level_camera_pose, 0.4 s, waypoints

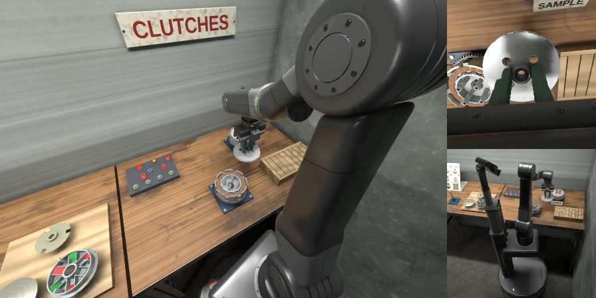R 96 474 477, 0 100 0, 88 0 47, 26. Base. Head 50 45. Camera 1476, 0 71 71, 100 0 0
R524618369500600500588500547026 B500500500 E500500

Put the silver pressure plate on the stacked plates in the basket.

R510622346500600500589500545000
